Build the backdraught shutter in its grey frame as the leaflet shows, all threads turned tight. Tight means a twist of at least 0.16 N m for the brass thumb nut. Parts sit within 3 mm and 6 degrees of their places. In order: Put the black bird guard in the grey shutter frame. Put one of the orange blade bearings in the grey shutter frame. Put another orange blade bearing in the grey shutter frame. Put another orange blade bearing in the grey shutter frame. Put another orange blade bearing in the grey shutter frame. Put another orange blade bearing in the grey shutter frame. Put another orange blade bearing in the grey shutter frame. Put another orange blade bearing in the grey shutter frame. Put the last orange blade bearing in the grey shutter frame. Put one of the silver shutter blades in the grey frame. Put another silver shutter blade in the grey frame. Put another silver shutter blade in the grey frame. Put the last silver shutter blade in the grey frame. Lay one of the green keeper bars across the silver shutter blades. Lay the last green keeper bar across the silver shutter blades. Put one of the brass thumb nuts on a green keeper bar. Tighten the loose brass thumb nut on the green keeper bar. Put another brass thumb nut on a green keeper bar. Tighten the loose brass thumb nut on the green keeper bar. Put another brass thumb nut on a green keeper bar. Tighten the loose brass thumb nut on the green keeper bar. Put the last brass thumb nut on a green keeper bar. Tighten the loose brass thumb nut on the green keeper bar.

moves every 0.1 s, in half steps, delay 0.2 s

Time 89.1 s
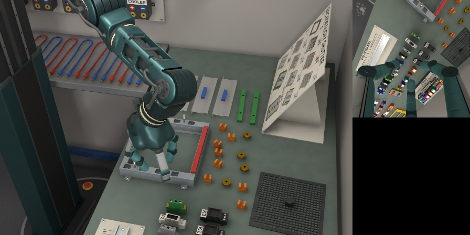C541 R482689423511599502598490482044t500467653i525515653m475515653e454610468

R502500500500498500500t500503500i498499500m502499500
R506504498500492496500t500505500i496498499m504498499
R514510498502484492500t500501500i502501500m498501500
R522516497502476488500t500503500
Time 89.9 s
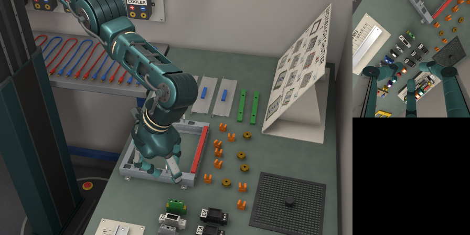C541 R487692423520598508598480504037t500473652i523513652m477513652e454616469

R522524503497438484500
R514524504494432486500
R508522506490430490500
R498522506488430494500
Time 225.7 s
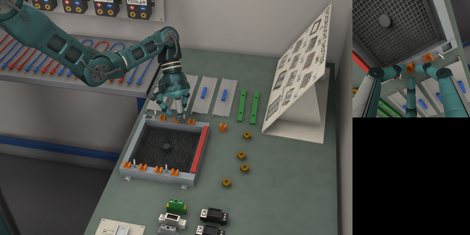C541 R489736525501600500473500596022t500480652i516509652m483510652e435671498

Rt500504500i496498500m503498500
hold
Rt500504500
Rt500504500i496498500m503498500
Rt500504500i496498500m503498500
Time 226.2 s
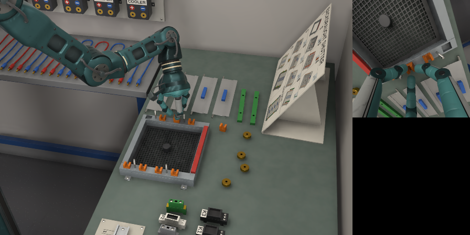C541 R489736525501600500473500596016t500483652i514508652m485508652e435671498

Rt500504500i496498500m503498500
Rt500504500i496497500m504498500
Rt500504500i496497500
Rt500504500i496497500m504498500
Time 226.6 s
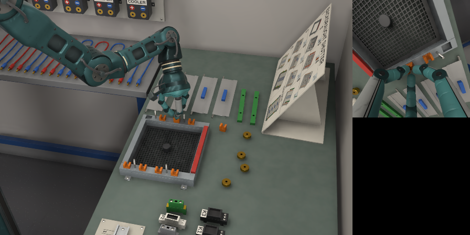C541 R489736525501600500473500596008t500488652i510506652m489507652e435671498

Rt500504500i495497500m504498500
Rt500505500m504498500
Ri497498499m504498500
R500504500t500504498i495497497m504498498
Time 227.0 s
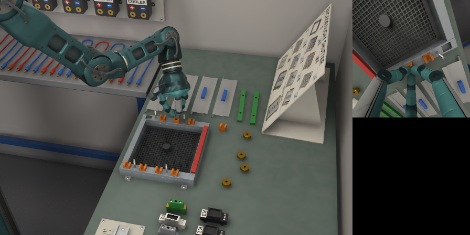C541 R489736525501600500473500596001t500491653i507504654m492505653e435671498

R500512500499500501500t500505497i493496496m506496497
R499518501t500505497
R499524501t500508496i489494494m509495495
R499526499t500508496m510494494
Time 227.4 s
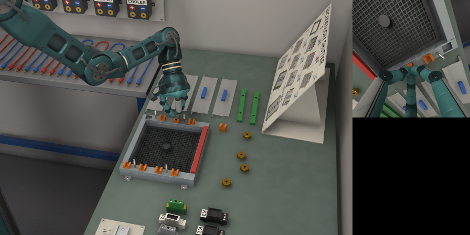C541 R489737525500600500473500596000t500493653i506504653m493504653e436670499

R499528499
R499532499
R500534497
R503536500
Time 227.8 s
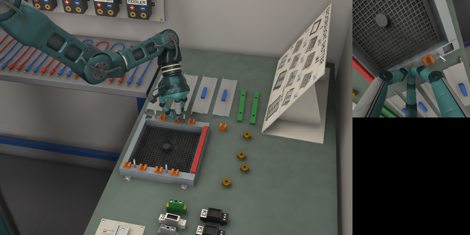C541 R489739525501600500473500596000t500493652i505503652m493504653e436669499

R507538502
R506536503
R498536504
R494536503
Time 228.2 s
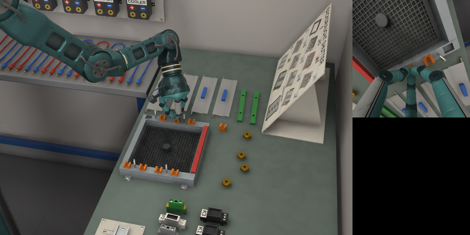C541 R489739525500600500473500596000t500493652i506503652m493504652e437668500

R493536495
R496536490
R502536490
R505528493
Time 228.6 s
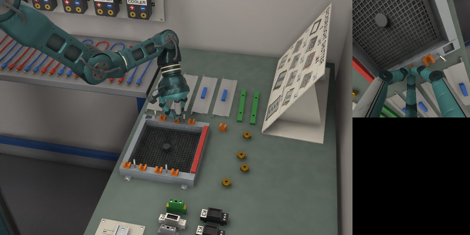C541 R489739525501600501473500596000t500493652i505503652m493504652e436669499

R503512497
R503490500
R503466500
R500450500t500508496i489494494
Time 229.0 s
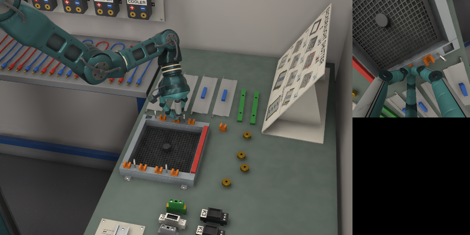C541 R489739525500600500473500596000t500493653i506503653m493504653e437670499

R494454500
R494470500
hold
R503500500
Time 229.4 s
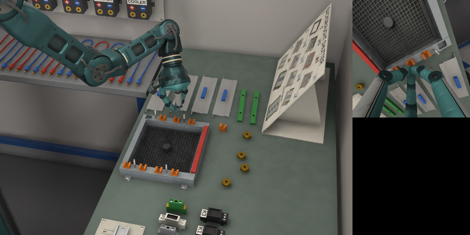C541 R489730525500600500473500596000t500493653i506503653m493504653e435671498

hold
Rt500505498i493496496m505497497
R499508499
R499524499t500504498i494496497
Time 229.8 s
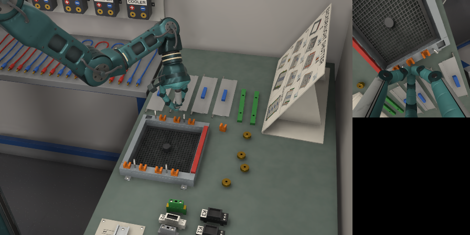C541 R489729525500600500473500596000t500493653i506503653m493504653e435671498

R500538500500498500500m505497497
R503544500
R503540500
R501530499i494497496
